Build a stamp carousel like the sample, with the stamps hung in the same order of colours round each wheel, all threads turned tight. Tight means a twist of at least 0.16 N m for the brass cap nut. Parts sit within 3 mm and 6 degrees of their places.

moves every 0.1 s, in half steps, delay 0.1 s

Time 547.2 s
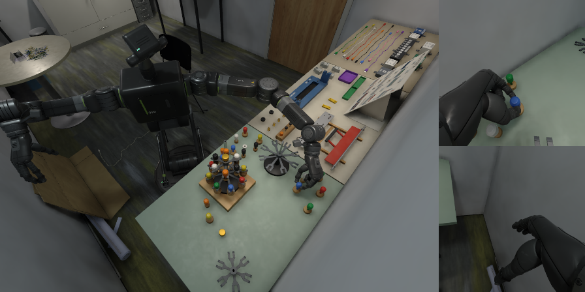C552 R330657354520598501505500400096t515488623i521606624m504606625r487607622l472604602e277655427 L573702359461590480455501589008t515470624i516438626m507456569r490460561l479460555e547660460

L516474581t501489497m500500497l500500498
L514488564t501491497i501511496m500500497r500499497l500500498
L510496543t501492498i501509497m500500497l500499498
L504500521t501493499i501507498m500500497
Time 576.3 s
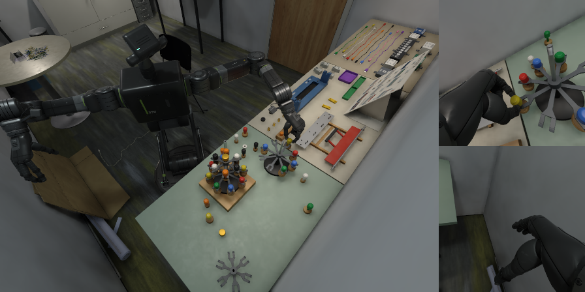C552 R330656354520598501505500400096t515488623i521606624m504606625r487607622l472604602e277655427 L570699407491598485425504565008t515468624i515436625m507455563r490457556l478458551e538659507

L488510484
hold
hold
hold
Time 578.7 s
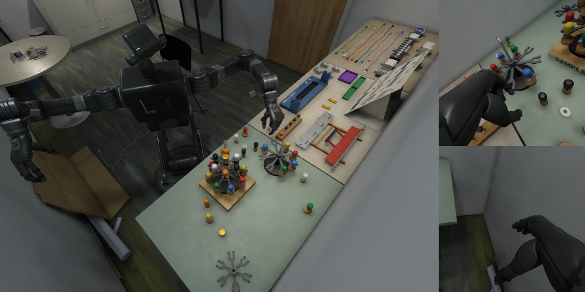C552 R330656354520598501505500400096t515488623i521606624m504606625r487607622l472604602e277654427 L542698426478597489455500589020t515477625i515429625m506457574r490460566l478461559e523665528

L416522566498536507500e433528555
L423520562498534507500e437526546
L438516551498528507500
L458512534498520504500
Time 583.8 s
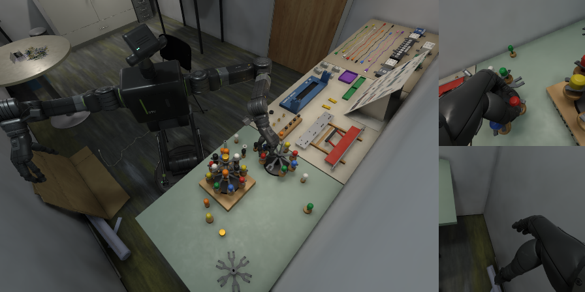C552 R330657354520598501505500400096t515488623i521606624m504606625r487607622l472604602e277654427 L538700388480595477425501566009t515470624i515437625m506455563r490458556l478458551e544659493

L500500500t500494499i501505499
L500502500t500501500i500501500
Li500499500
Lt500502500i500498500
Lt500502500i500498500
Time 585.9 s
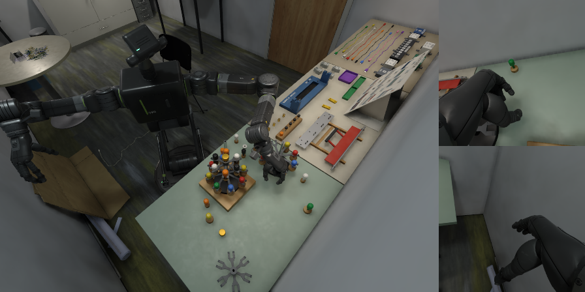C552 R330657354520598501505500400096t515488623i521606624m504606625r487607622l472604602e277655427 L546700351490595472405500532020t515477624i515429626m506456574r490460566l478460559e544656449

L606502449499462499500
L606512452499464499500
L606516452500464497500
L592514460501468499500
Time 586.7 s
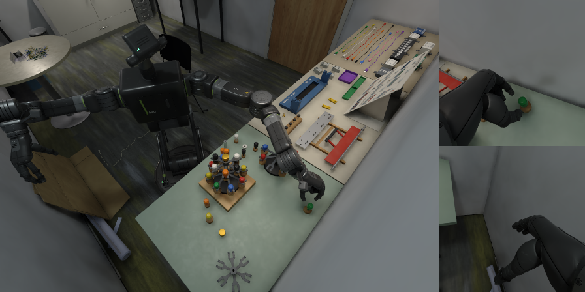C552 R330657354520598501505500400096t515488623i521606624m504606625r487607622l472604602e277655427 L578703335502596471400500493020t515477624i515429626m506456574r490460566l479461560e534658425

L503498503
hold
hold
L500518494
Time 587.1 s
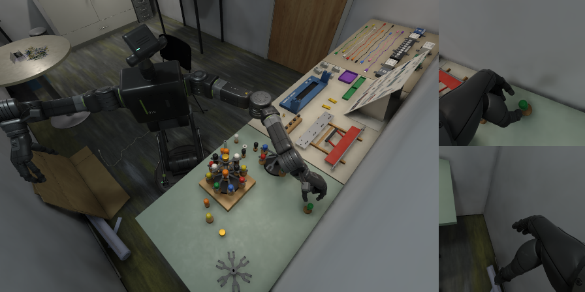C552 R330657354520598501505500400096t515488623i521606624m504606625r487607622l472604602e277655427 L579703335502595470400500493020t515477624i515429626m506456574r490460566l479461560e534658425

L502536490t500497500i500503500e489510486
L500548486t500494500i500506500
L502542487
L500526492t500495500i500506500
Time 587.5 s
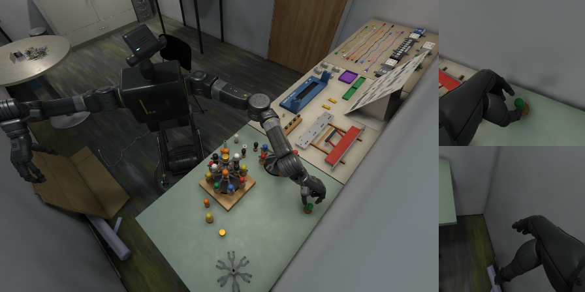C552 R330657354520598501505500400096t515488623i521606624m504606625r487607622l472604602e277655427 L579710332502596470400500493014t515474625i515433626m506456574r490460566l479461560e531661421

L501510499t500495500i500505500
Lt500497499i500504499
Lt501493498i501507498m500500498r500500498l500499498
Lt501489497i502511496m500500497r500500497l501500497
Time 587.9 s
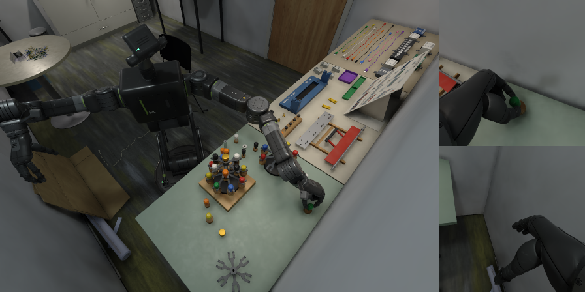C552 R330657354520598501505500400096t515488623i521606624m504606625r487607622l472604602e277655427 L579712332502595470400500493009t515471624i515437626m506456574r490460566l479461559e530662421

Lt501489497
Lt501488497i501511497m500500497r500500497l501500497
L500496503m500500497r500500497
Lm500500497l500500498
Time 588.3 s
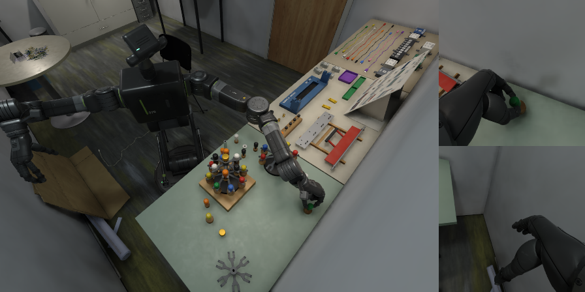C552 R330657354520598501505500400096t515488623i521606624m504606625r487607622l472604602e277655427 L579713332502596470400500493008t515470624i515437625m507456571r490460563l479461556e530662421

Lm500500497r500500497l500500498
hold
Lm500500497r500499497l500499498
hold
L500486506m500500497r500499498l500499498
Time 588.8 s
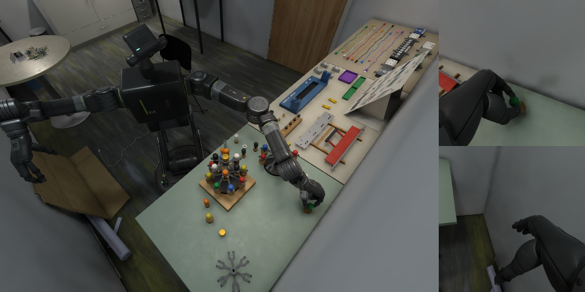C552 R330657354520598501505500400096t515488623i521606624m504606625r487607622l472604602e277655427 L579712332502595470400500493008t515470624i515437625m507456566r490459559l479460553e531662421

L498466513500502500500
L499436525500504500500m500499498r499499498l500499499
L502412540500508500500
L503406561500512500500
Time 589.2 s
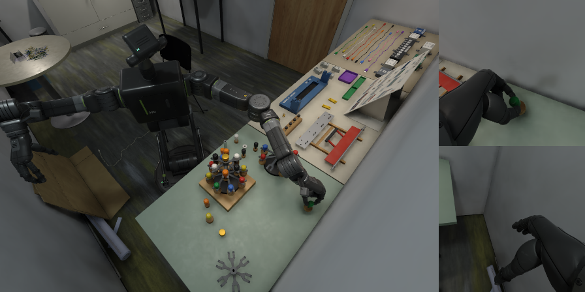C552 R330657354520598501505500400096t515488623i521606624m504606625r487607622l472604602e277655427 L579702336502596470400500495009t515470624i515437625m507455564r490458557l478459551e535658427

L506420585500516500500e551470600
L510434604500518500500m500500499r500499499l500499499e551478617
L514442611501520501500e541488624
L514440611500522503500
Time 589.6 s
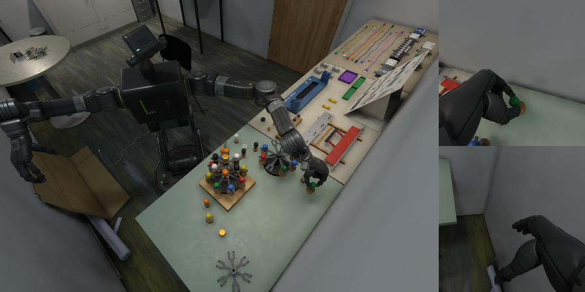C552 R330657354520598501505500400096t515488623i521606624m504606625r487607622l472604602e277655427 L580690351499595470400501505009t515470624i515437625m507455563r490458556l478458551e544653447

L513440609500522503500
L507444612500522500500
L500450613500522500500
L487462614500522500500
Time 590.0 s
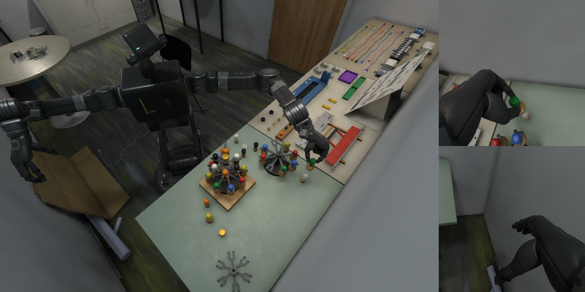C552 R330657354520598501505500400096t515488623i521606624m504606625r487607622l472604602e277654427 L582679372495595470402501519009t515470624i515437625m507455563r490457556l478458550e547654469

L471478615501524501500
L456498611501524501500e484528614
L442516605501522501500e477532613
L432528597501522501500e469536607
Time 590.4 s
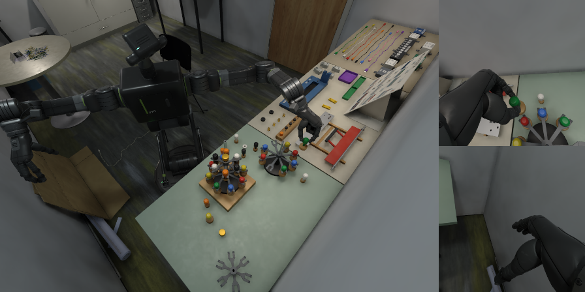C552 R330657354520598501505500400096t515488623i521606624m504606625r487607622l472604602e277655427 L576676394491595472406501534009t515470624i515437625m507455563r490457556l478458550e544659492

L428532593501522501500e459536608
L428540590500522503500e452538601
L427548583500522503500
L433558563500520503500
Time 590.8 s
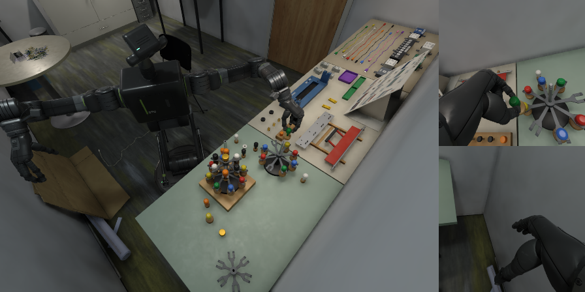C552 R330657354520598501505500400096t515488623i521606624m504606625r487607622l472604602e277655427 L563683412487595473412501547009t515470624i515437625m507455563r490457556l478458550e535666512

L445570535500516503500
L463570505501512504500
L483558483e499504501
L499538476
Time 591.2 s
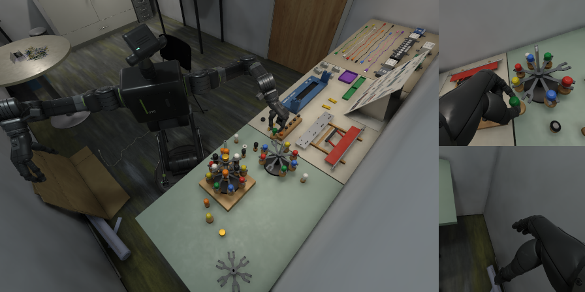C552 R330656355520598501505500400096t515488623i521606624m504606625r487607622l472604602e277655427 L553695418483595475417500555009t515470624i515437625m507455563r490457556l478458550e530668520

L503518483500500500500
hold
hold
hold
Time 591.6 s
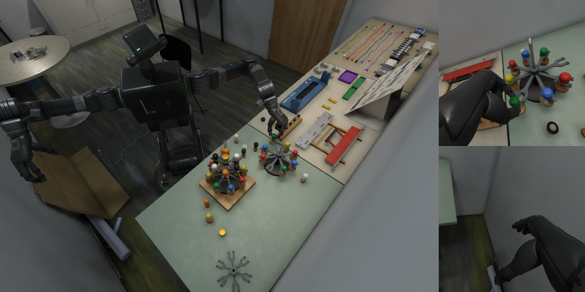C552 R330656354520598501505500400096t515488623i521606624m504606625r487607622l472604602e277655427 L553699416483595475417499556009t515470624i515437625m507455563r490457556l478458550e531669518

hold
hold
L500500497
L502500496
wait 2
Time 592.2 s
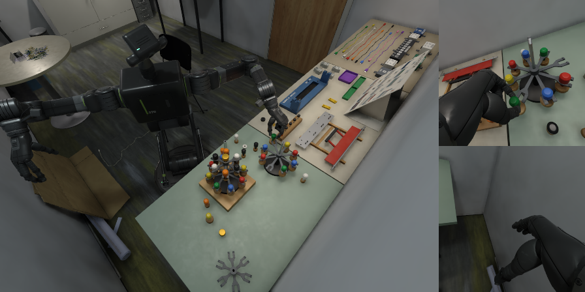C552 R330657354520598501505500400096t515488623i521606624m504606625r487607622l472604602e277655427 L553699415483595475417499555009t515470624i515437625m507455563r490457556l478458550e531668518

L500500497
hold
L499500496
L500500489
L501502477
L502504470
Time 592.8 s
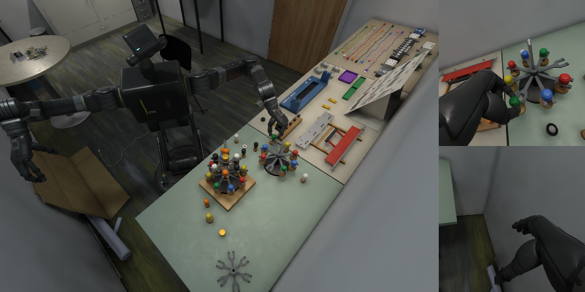C552 R330656354520598501505500400096t515488623i521606624m504606625r487607622l472604602e277655427 L553699413483595475417499556009t515470624i515437625m507455563r490457556l478458550e532668517

L504504469
L503508475
L502510482
L500508489
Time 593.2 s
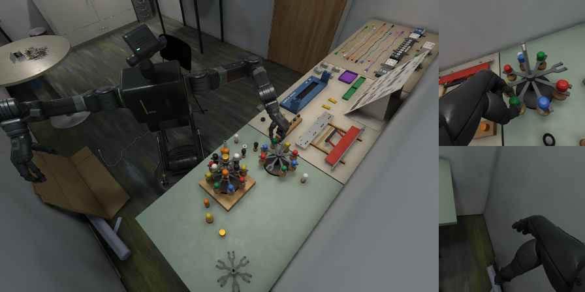C552 R330657354520598501505500400096t515488623i521606624m504606625r487607622l472604602e277655427 L554701409483595475417499555009t515470624i515437625m507455563r490457556l478458550e535666513

hold
hold
hold
L500500500t500494499i501506499
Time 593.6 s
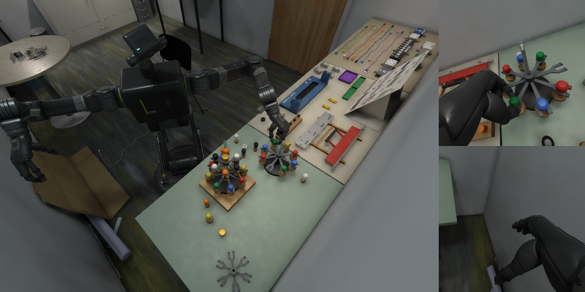C552 R330657354520598501505500400096t515488623i521606624m504606625r487607622l472604602e277655427 L554701408483595475417499555009t515470624i515437625m507455563r490457556l478458550e535666512

L500502500t500501500i500501500
Li500499500
Lt500502500i500499500
Lt500502500i500498500
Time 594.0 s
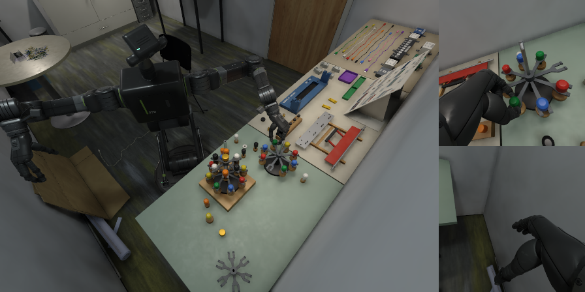C552 R330657354520598501505500400096t515488623i521606624m504606625r487607622l472604602e277655427 L554702408483595475417499555012t515472624i515436626m507455563r490457556l478458550e535666512

Lt500502500i500497500
Lt501505500i500494500m500501504r500500503l500502503
Lm500501506r500501503l500501503
Lr500502507l501502506
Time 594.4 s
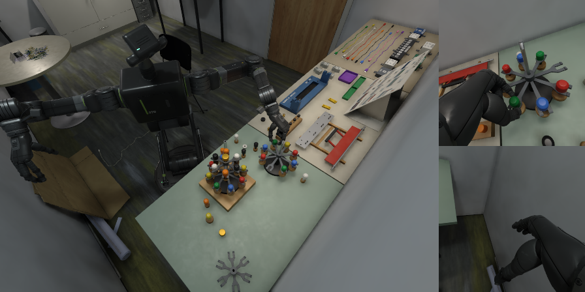C552 R330657354520598501505500400096t515488623i521606624m504606625r487607622l472604602e277655427 L554702408483595475417499555018t515476625i515430626m507456566r490458558l478459553e535666512

Lt500501500m499500506r500501504l501501503
L499488499501502499500m499500506r500501503
L497466497500504497500r500500502l500500502
L485440490500514497500l500500503e509502483
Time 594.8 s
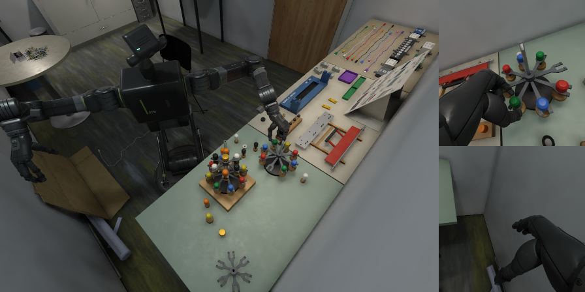C552 R330657354520598501505500400096t515488623i521606624m504606625r487607622l472604602e277655427 L554699408483595475417500556020t515477625i515429626m506456573r490459562l478460556e535666512

L464420476502526496500r500500502l500500502e519502468
L447408467504536496500m500500501r500500502l500500502
L436406464506540494500r500500502l501500501
L433406461504542496500
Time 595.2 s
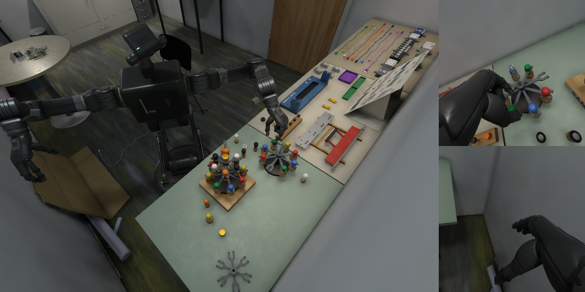C552 R330657354520598501505500400096t515488623i521606624m504606625r487607622l472604602e277654427 L545683404481596481431501572019t515477625i515429626m506457574r490459565l478460559e539665505

L433406461504542496500l501501501
L434406463504542496500
L434408463503542494500
L444422467504536496500
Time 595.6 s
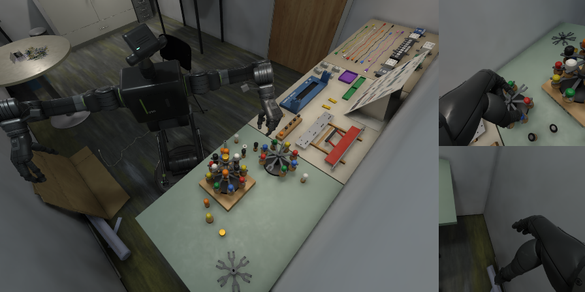C552 R330657354520598501505500400096t515488623i521606624m504606625r487607622l472604602e277654427 L532665397481597489453501588019t515477625i515429626m506457574r490459566l479461560e545659490

L457440475503528497500
L472462485501516499500
L486482494501508499500
L496494498500502500500
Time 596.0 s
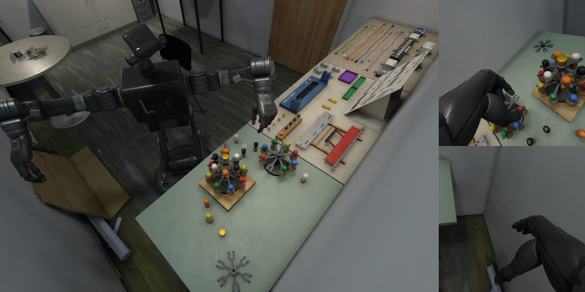C552 R330657354520598501505500400096t515488623i521606624m504606625r487607622l472604602e277654427 L526657393481598493466500594019t515477625i515429626m506457574r490459566l479461560e546654482

hold
hold
hold
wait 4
B500502503
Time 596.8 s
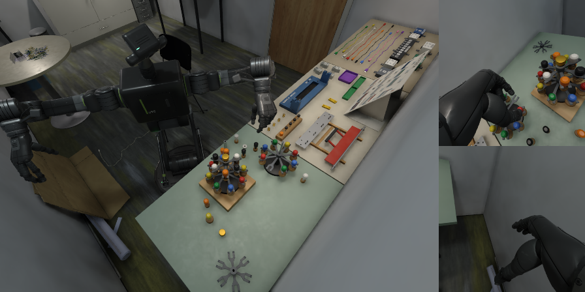C552 R330657354520598501505500400096t515488623i521606624m504606625r487607622l472604602e277654427 L526657393481598493466500594019t515477625i515429626m506457574r490459566l479461560e546655482

B501507512
B502515526
B504523541
B504531553
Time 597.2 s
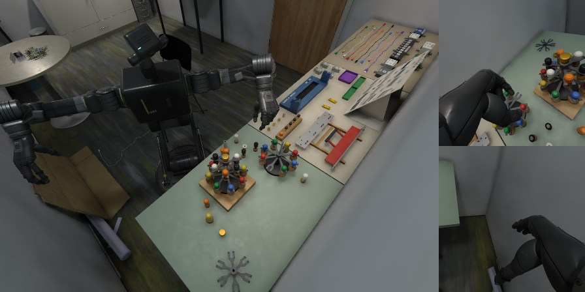C552 R339657351521598502509500400096t515488623i521606624m504606625r487607622l472604602e285654418 L533656400482598492461500592019t515477625i515429626m506457574r490459566l479461560e551655491

L508502501 B505537563
B505541570
B505544575
B504545578
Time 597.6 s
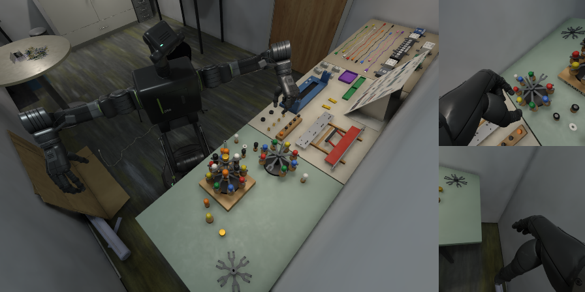C552 R379657341519598506528500404096t515488623i521606624m504606625r487607622l472604602e315654397 L561657426483598489445500583019t515477625i515429626m506457574r490459566l479461560e561655521

B504545578
B505543574
B505539568
B504534560
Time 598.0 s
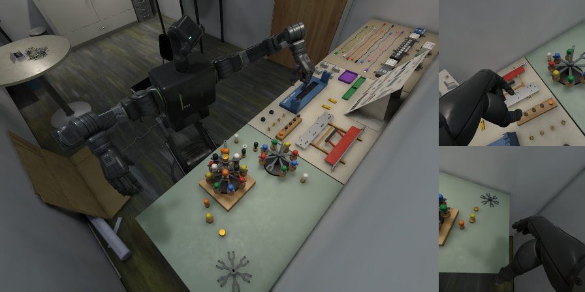C552 R427656341517598510548500412096t515488623i521606624m504606625r487607622l472604602e351654381 L585657463486598485428500569019t515477625i515429626m506457574r490459566l479461560e564655555

B503529550
B503521536
B502513523
hold
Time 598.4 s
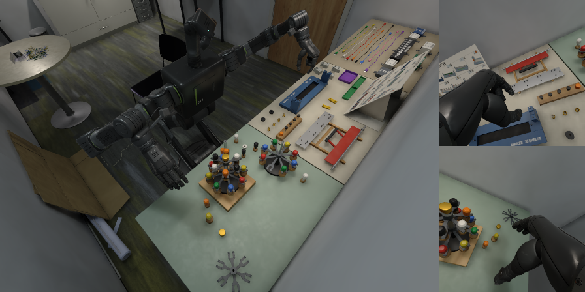C552 R455656346516598512560500420096t515488623i521606624m504606625r487607622l472604602e371654376 L596657488488598483419500559019t515477625i515429626m506457574r490459566l479461560e563655573

hold
hold
hold
hold
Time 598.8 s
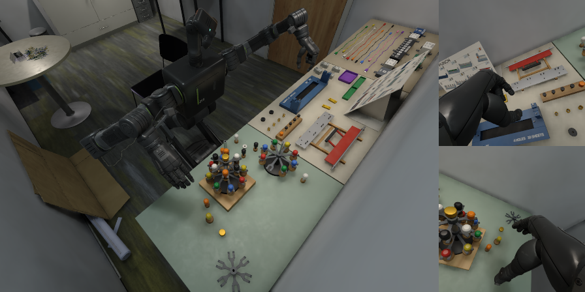C552 R455657346516598512560500420096t515488623i521606624m504606625r487607622l472604602e371654376 L596657489489598483419500558019t515477625i515429626m506457574r490459566l479461560e563655573

hold
hold
hold
hold
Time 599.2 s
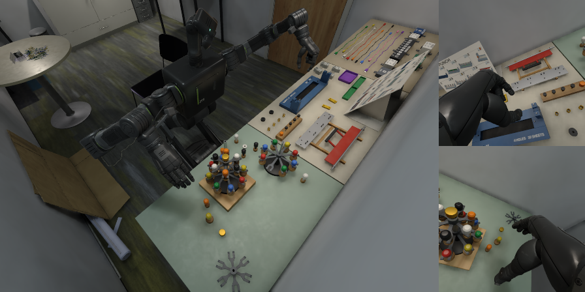C552 R456657346516598512560500420096t515488623i521606624m504606625r487607622l472604602e371654376 L596657489488598483419500558019t515477625i515429626m506457574r490459566l479461560e563655573

E491500
E467501
E433503
E399505
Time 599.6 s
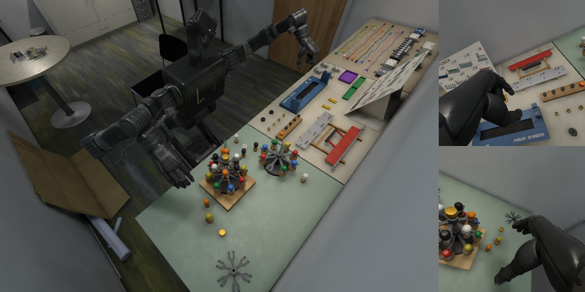C552 R456657346516598512560500420096t515488623i521606624m504606625r487607622l472604602e371654376 L596657489488598483419500558019t515477625i515429626m506457574r490459566l479461560e563655573

E374506
E363506
E368505
E389505
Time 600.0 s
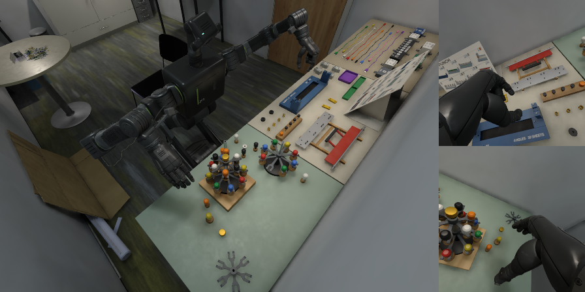C552 R456657346516598512560500420096t515488623i521606624m504606625r487607622l472604602e371654376 L596657489488598483419500558019t515477625i515429626m506457574r490459566l479461560e563655573

E422503
hold
hold
hold
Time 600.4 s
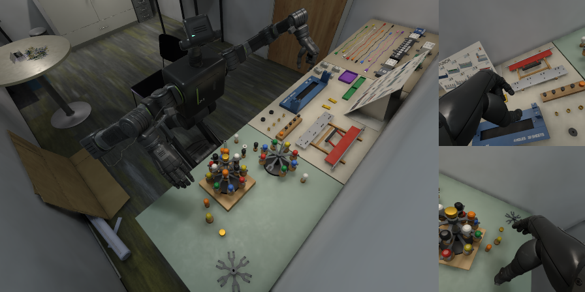C552 R456657346516598512560500420096t515488623i521606624m504606625r487607622l472604602e371654376 L596657489488598483419500558019t515477625i515429626m506457574r490459566l479461560e563655573

hold
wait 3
Rm500499500
Ri498500500m500485500r500492501l500499501
Ri496500500m500453485r500462496l502480507
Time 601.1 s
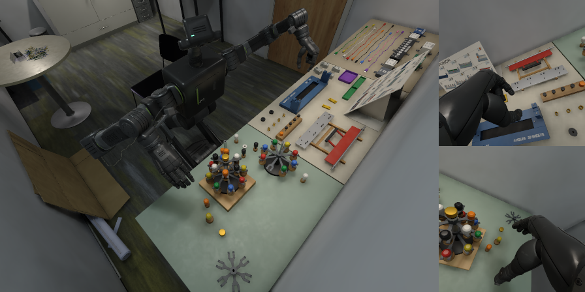C552 R456657346516598512560500420096t515488623i521606624m504606625r487607622l472604602e371654376 L596657489488598483419500558019t515477625i515429626m506457574r490459566l479461560e563655573

Ri495500500m501444465r502437471l505448499
Rm502456453r502445450l507437472
Ri498500500m502481463r502471450l505457452
Rr501494471
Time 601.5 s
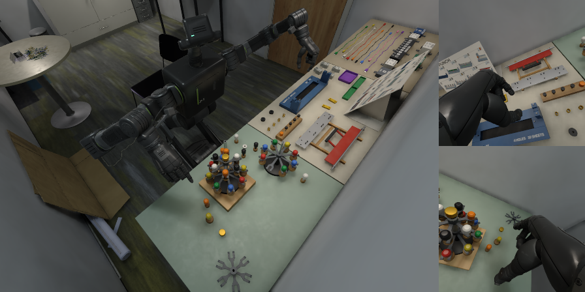C552 R456657346516598512560500420072t515488623i516604624m505546586r489541585l478544591e371654376 L596657489488598483419500558019t515477625i515429626m506457574r490459566l479461560e563655573

Rl500500480
Rr501501497
R503508495500502500500t500505501i499495501m500500499l501500498
R509526487501506498500t500511501i499489501
